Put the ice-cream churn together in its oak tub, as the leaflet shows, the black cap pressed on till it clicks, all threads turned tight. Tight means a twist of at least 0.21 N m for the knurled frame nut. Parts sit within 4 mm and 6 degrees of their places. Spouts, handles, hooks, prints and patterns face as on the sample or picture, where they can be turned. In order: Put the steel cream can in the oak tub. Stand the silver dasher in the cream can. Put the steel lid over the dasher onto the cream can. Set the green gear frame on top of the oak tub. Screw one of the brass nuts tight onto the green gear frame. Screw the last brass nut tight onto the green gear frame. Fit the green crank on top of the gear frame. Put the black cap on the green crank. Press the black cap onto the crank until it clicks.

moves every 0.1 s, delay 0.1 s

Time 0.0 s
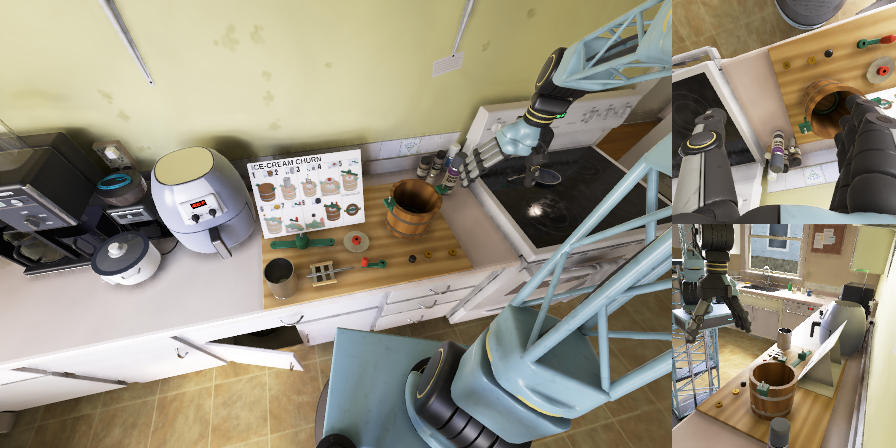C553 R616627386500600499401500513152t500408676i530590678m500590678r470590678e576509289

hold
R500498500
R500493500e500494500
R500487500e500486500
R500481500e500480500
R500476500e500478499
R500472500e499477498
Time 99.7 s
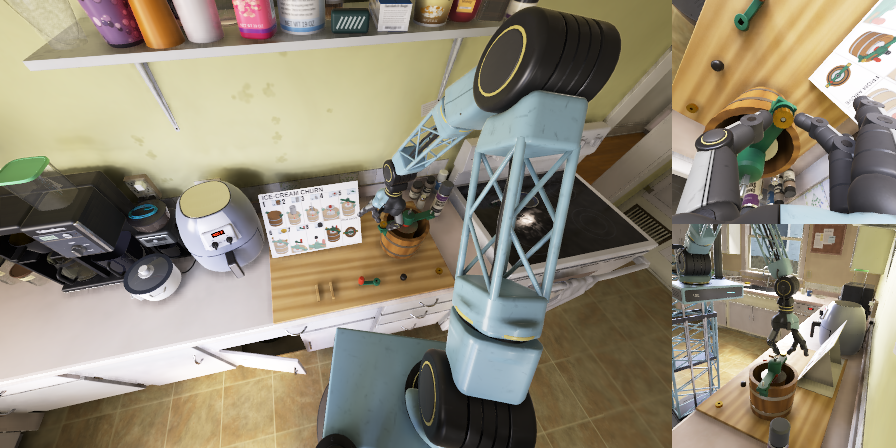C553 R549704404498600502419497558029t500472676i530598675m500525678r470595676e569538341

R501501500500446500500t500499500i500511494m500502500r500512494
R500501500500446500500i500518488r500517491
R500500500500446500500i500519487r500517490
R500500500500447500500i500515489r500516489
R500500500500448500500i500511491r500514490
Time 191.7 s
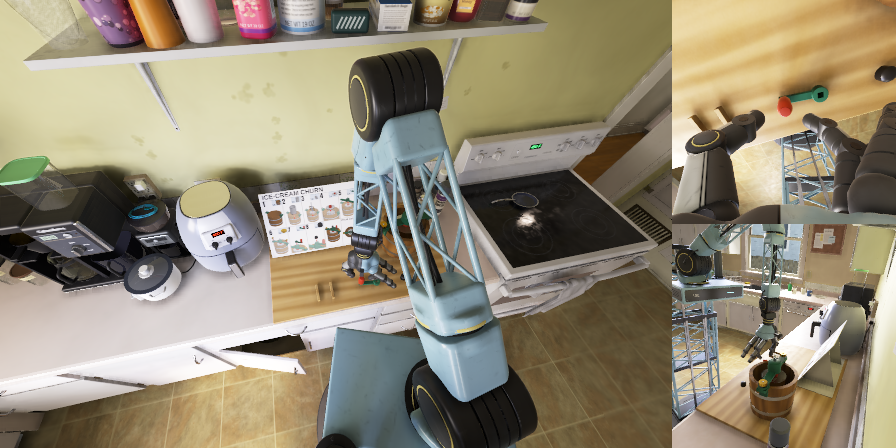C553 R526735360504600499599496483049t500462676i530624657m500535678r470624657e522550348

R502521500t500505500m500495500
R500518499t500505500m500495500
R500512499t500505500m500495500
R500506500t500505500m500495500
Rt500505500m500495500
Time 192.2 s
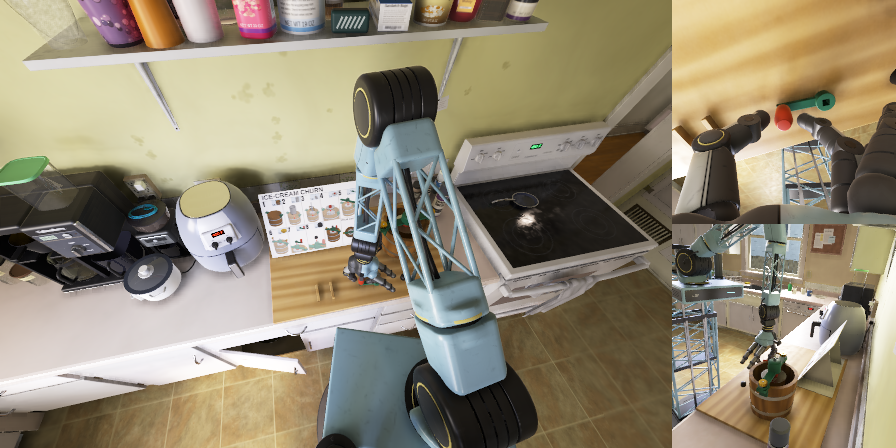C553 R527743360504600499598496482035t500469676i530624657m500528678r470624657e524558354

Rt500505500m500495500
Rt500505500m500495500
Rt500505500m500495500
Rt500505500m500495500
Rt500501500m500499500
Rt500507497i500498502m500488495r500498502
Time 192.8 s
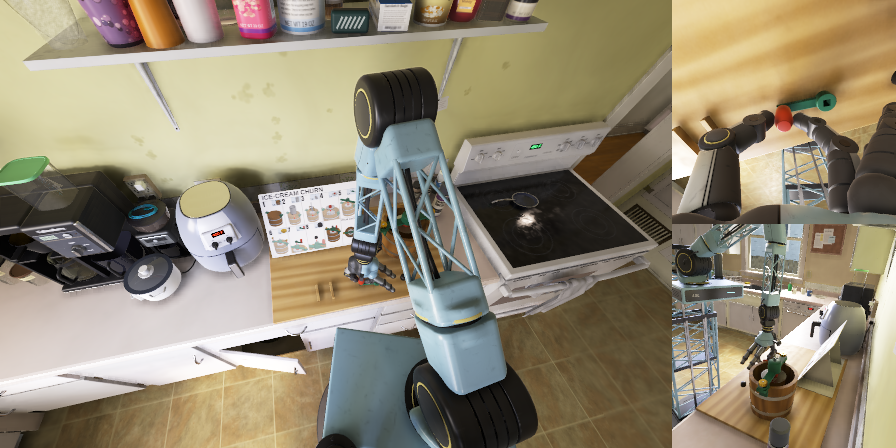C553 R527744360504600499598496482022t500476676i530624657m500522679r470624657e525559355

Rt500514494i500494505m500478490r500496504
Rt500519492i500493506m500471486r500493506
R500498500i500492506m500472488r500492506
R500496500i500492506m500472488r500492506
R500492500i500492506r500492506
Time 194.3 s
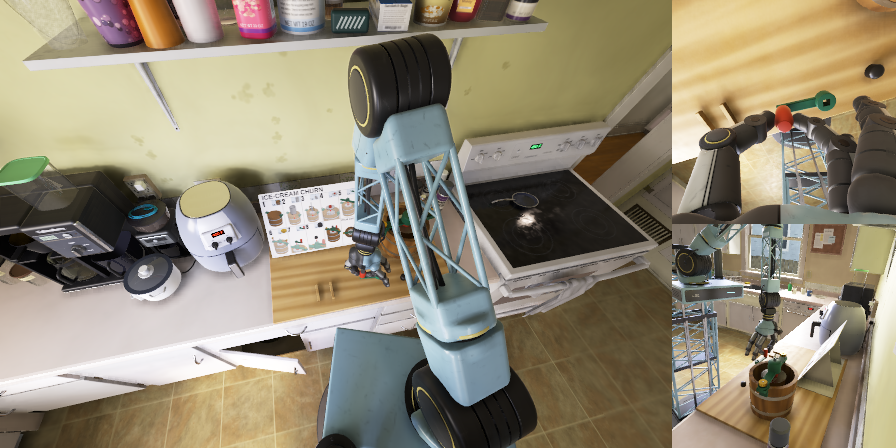C553 R527728360503600499598496482019t500478675i530597675m500520677r470596676e521545342

R500492500
R500483500
R500468500e499474473
R502454500500498500500e498464459
R506442504500492500500
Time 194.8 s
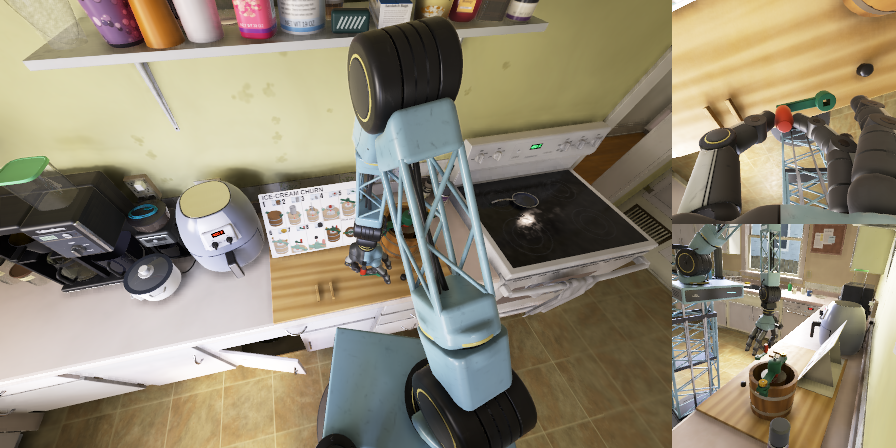C553 R527719360503600499598497483019t500478675i530595676m500520677r470595676e521539336

R510438509500484500500
R518444517500472499500
R526455523500462499500
R530469526499457499500
R530480527499457499500
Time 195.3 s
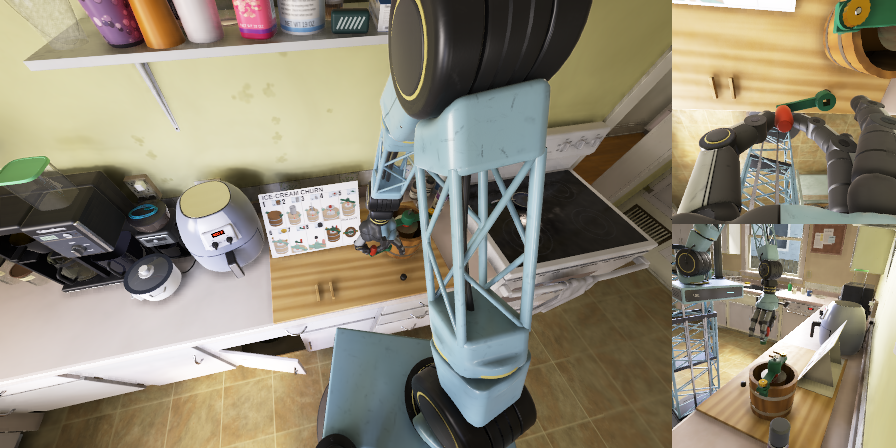C553 R535692367503600501596497528019t500478675i530595676m500520677r470595676e529521314

R529487525500458499500
R528489525500460500500
R527489524500460500500
R527489524500460500500
R527489524500460500500
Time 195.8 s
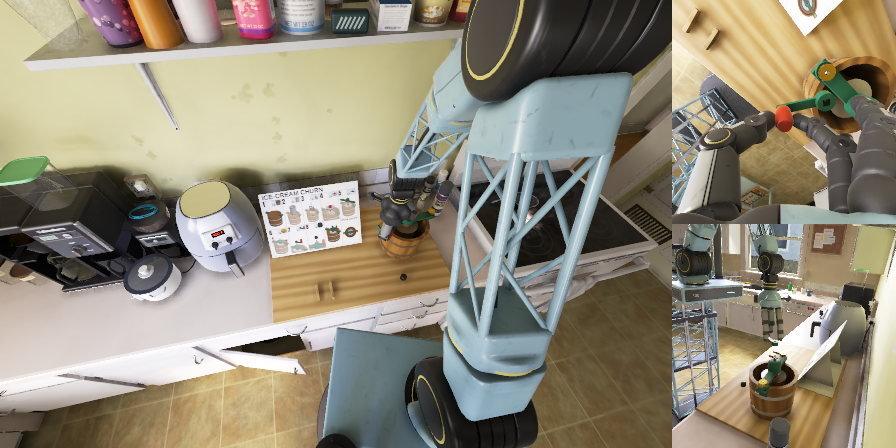C553 R550685380502600502551497586019t500478675i530595676m500520677r470595676e546519316

R528489524500460500500
R529489525501459500500
R529488525501458500500
R529488525501458499500
R528488525500458499500
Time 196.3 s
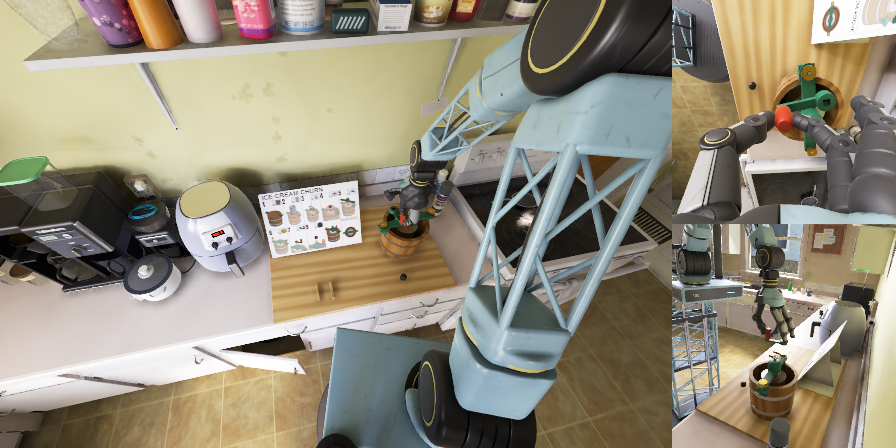C553 R564679393500600503480497598019t500478675i530595676m500520677r470595676e564520318

R528489525500458500500
R529488526500458500500
R529488525500458500500
R528489525500458500500
R528492526501457500500
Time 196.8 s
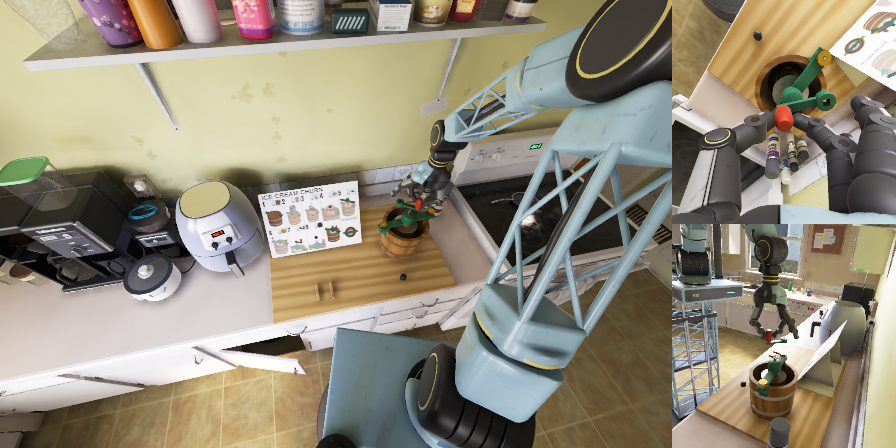C553 R579673407498600502418497556019t500478675i530595676m500520677r470595676e581524321

R528498525501458500500
R526509522500462500500
R519517517500471499500
R510520510501485499500
R502515503501496500500
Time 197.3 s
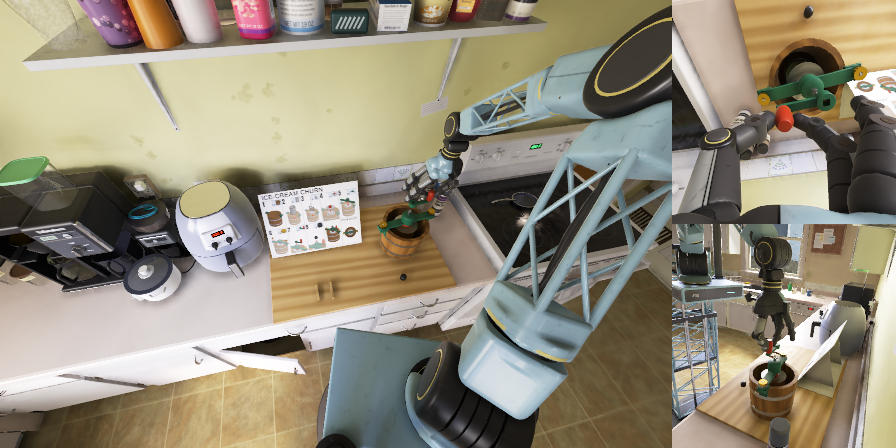C553 R591677418497600500400497496019t500478675i530595676m500520677r470595676e597534326

R499507499
R499502499
hold
hold
hold
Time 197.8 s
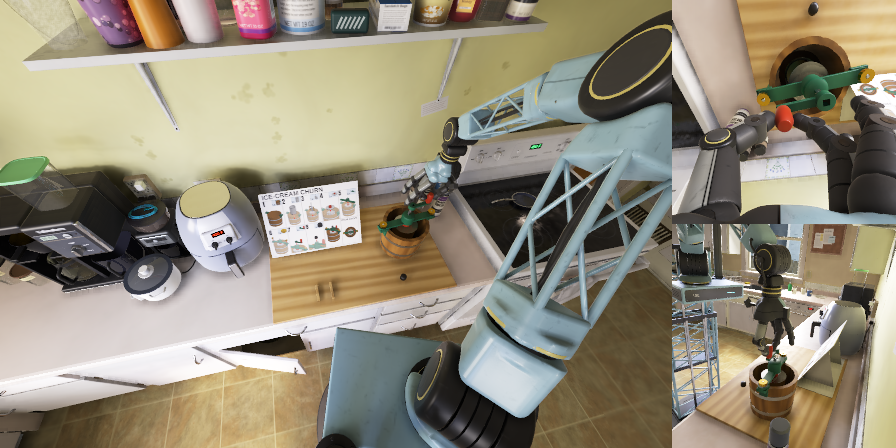C553 R591680418497600500400497495019t500478675i530595676m500520677r470595676e598536329

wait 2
R500503500
R500507499
R500511499
R500513500
R500512500
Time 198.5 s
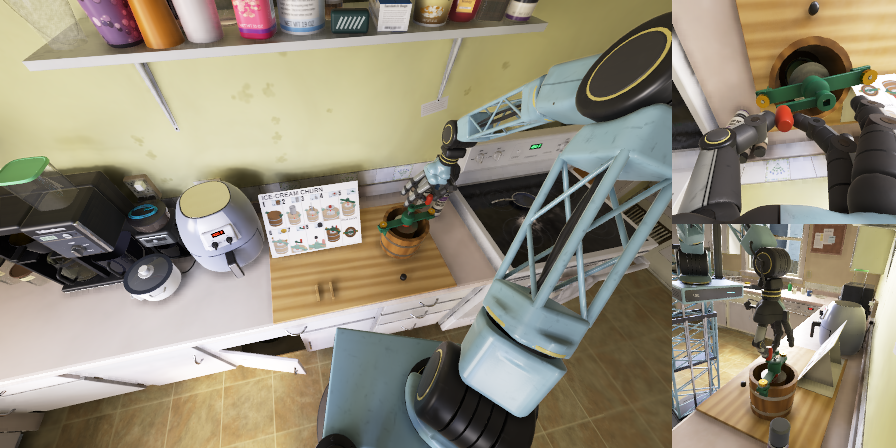C553 R591682418497600500400497495019t500478675i530595676m500520677r470595676e599538330

R500511500
R500510500
R500510500
R500507500
R500504500
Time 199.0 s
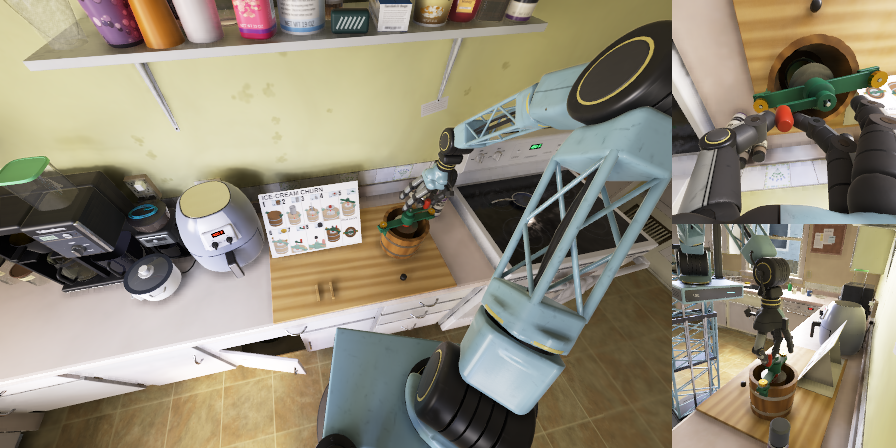C553 R591689418496600500400496495019t500478675i530595676m500520677r470595676e599541333

hold
hold
hold
Rt500509497m500485495
Rt500499500m500499500
Rm500501500
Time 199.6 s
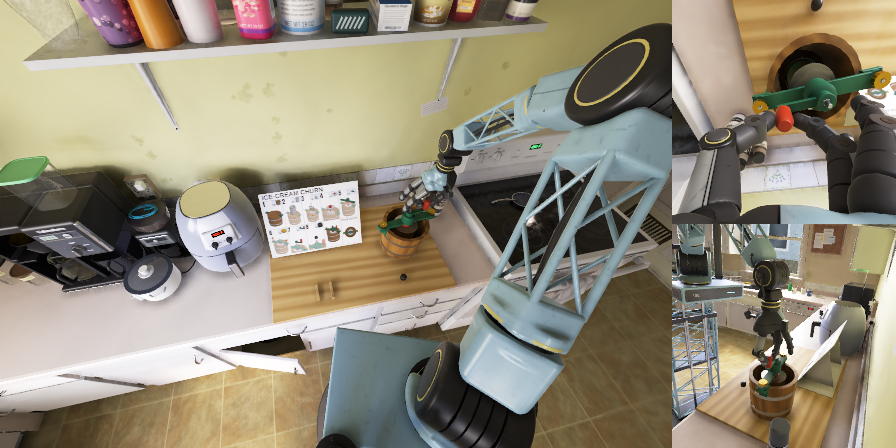C553 R591690418497600500400497495019t500478675i530595676m500520678r470595676e600541333

Rt500499500
hold
Rt500499500m500500499
Rt500495500i500502499m500504500r500502499
Rt500490500i500515492m500510500r500515491
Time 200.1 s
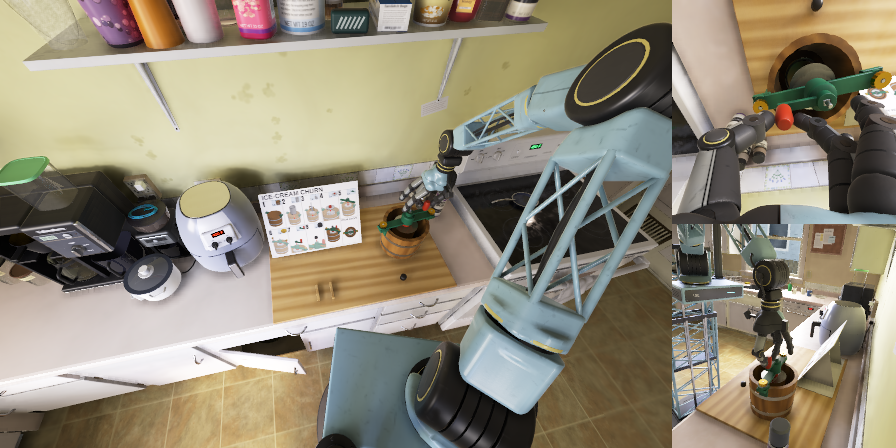C553 R591690418497600500400497495023t500475675i530595676m500522678r470595676e599541333

Rt500485500i500517491m500513500r500518489
Rt500486500i500516490m500511500r500519488
Rt500493500i500516489r500517488
Rt500498500i500513490r500513491
Ri500510492
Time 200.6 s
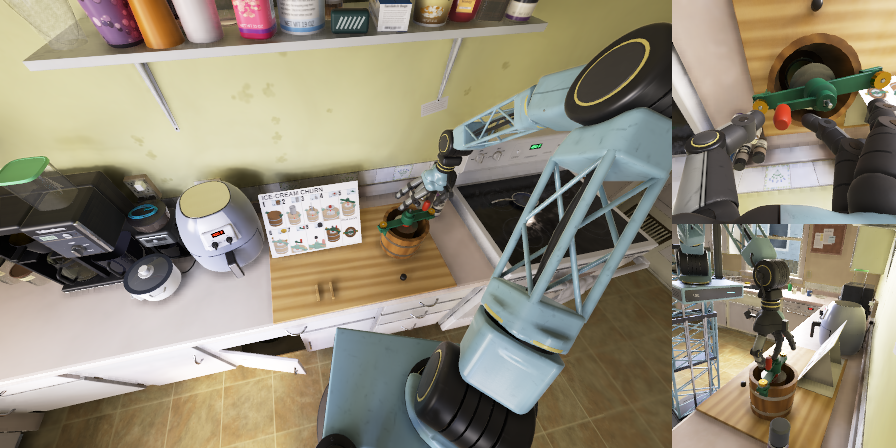C553 R591690418497600500400497495051t500460676i530614665m500535678r470616664e599541333

R500499500r500504497
R500495500i500504496r500501499
R500488500
R497484491
R492484476502500500500r500503497
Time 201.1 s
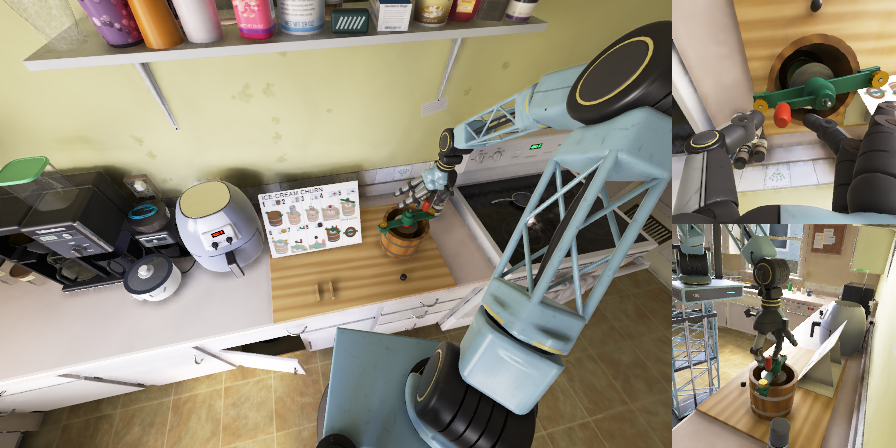C553 R591688418497600500400497495052t500461676i530621661m500536678r470623659e599540332

R486494460504500500500
R482508448504500500500r500504496
R480522444504500501500
R480529444504500501500
R481533446505500500500r500504496
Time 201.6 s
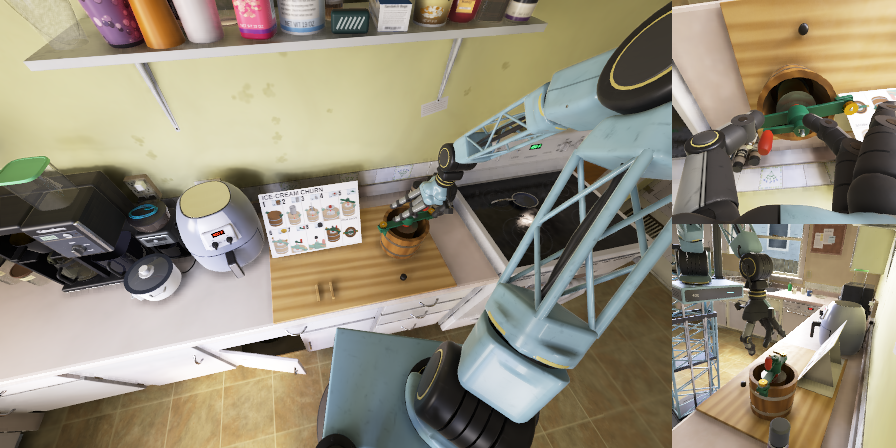C553 R584688398497600506400497495052t500461676i530621660m500536678r470622659e594529321

R482536450504499500500
R484538458503499500500
R488538468502500501500
R491536475502500500500
R493539479501500500500
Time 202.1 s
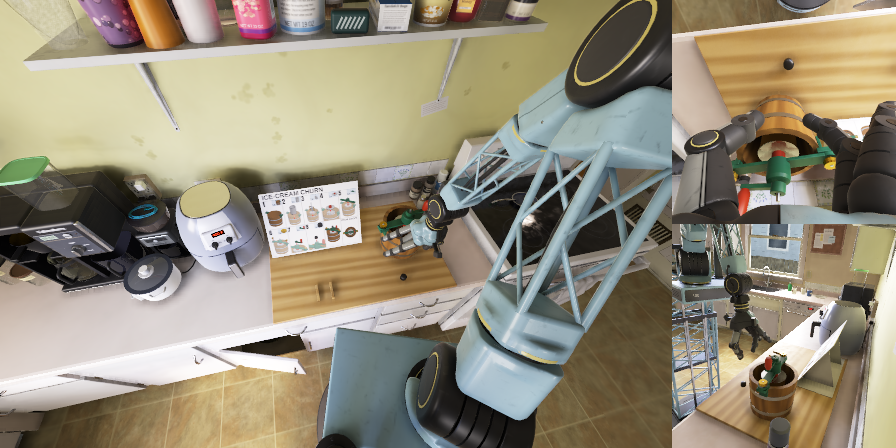C553 R575706374496599514400497494052t500461676i530621660m500536678r470622660e585529326

R494546484501500500500
R496553488501500500500e475542551
R498554493e479548550
R499550497e485548543
R500537499e489537530
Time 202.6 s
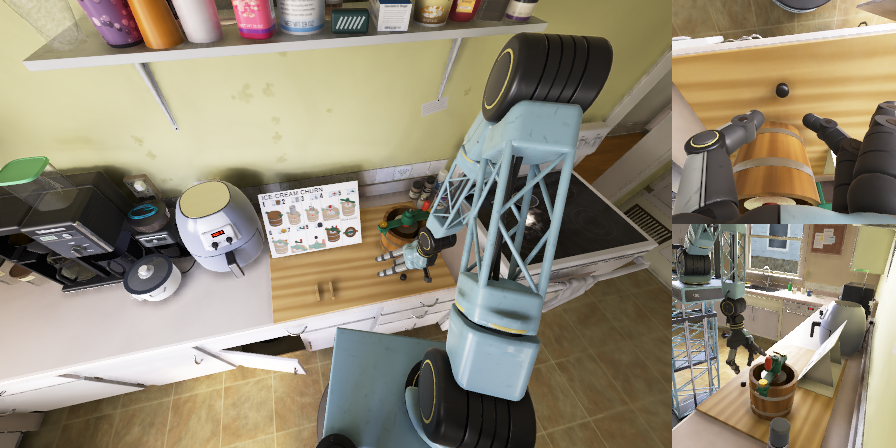C553 R573731366495599516400496494052t500461676i530621660m500536678r470622660e573547349

R500523500e493524518
R500510499e496511508
R500503500e498504503
Re499500501
hold
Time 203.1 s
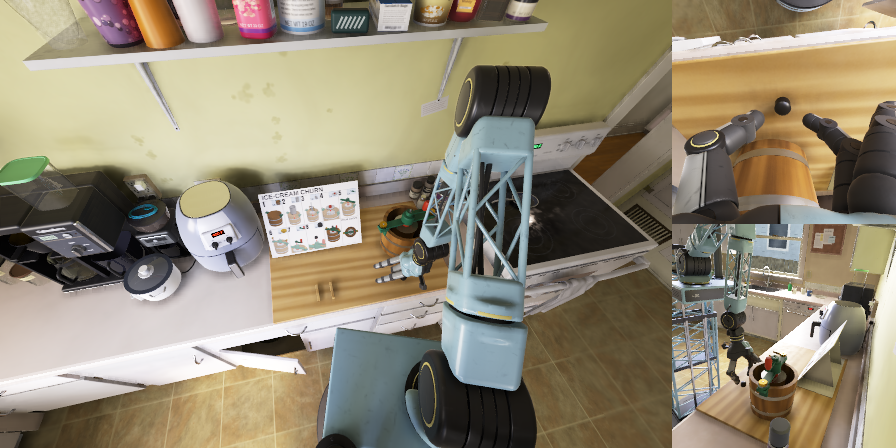C553 R573742366495599516400496494052t500461676i530621660m500536678r470622660e570558358

hold
hold
hold
R501504500t500503500i500504497m500497500r500503497
R501509501t500505500m500495500
R501515501
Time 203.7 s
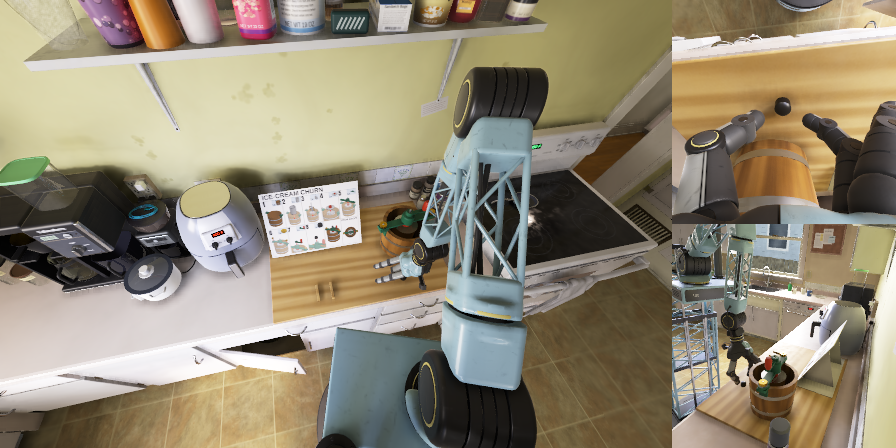C553 R573743366496599516400496494050t500462676i530622659m500535678r470621660e570559359

R501516501t500505500m500495500
R500514500t500505500m500495500
R500509500t500505500
Rt500505500m500496500
Rt500504500m500496500
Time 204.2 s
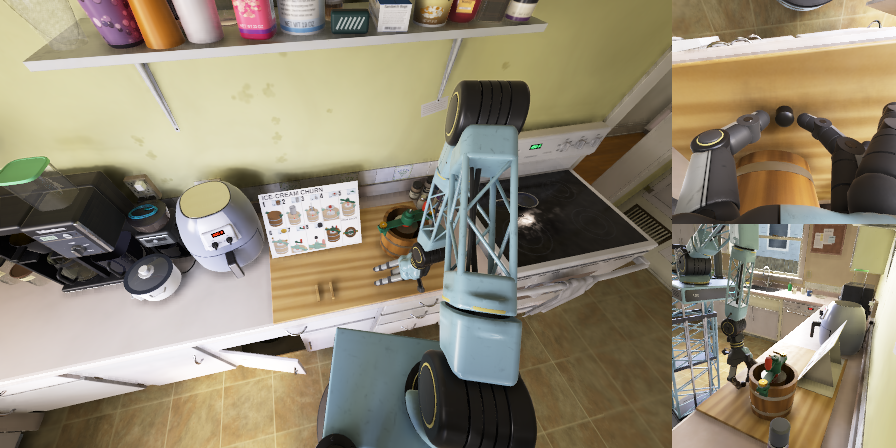C553 R573750367496599516400497494036t500469676i530624657m500528678r470621660e570566363

Rt500505500m500496500
Rm500496500
Rt500505500m500496500
Rt500505500m500496500
Rt500505500m500496500
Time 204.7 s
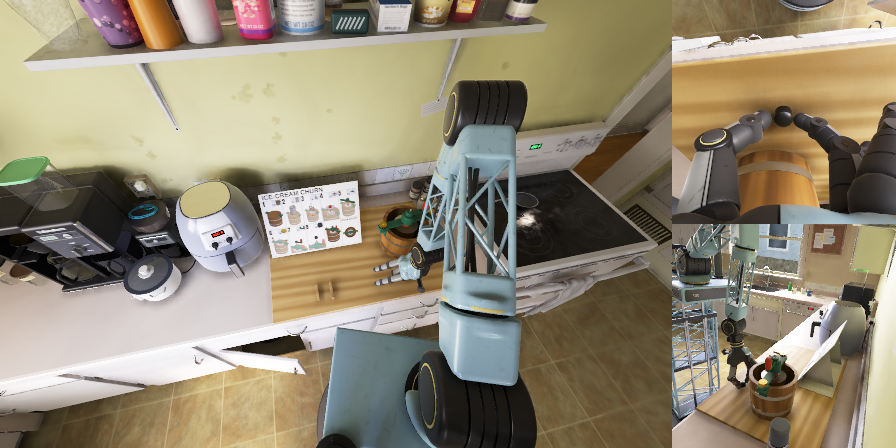C553 R573750367496599516400497494028t500471676i530625657m500523678r470621660e569566363

Rt500506500m500495500
R499501500
R499499500t500502499m500499499
R499494500t500505498i500497502m500494498r500502498
R500486500t500507497i500493506m500489496r500498501
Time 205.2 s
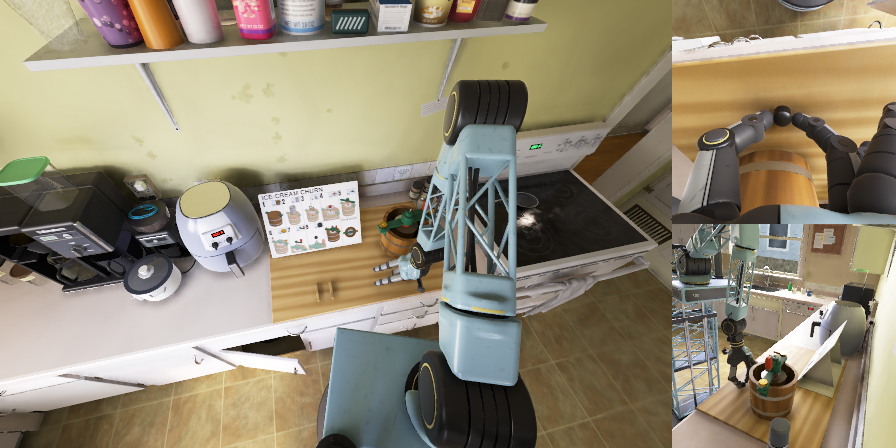C553 R573749367496599516400497494024t500473676i530624657m500521678r470621660e569566363

R500476500i500493506r500494505
R500469500t500504499i500492506m500494498r500494505
R500470500t500502499i500492506m500495498r500498502
R500477500t500503499i500492506m500494498
R500488499t500503499i500492505m500495498
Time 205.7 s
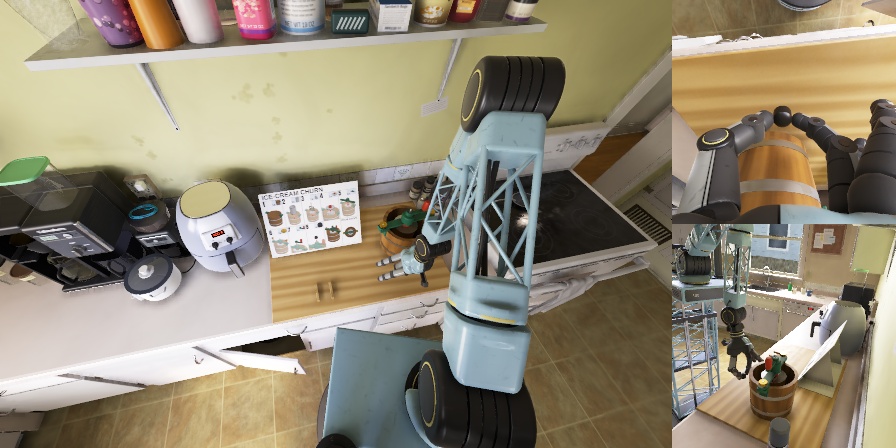C553 R573736367496599516400497494023t500474676i530614666m500520678r470613667e571554355

R500496500i500495503
Rr500502498
Ri500499500
R500499500
R500493500
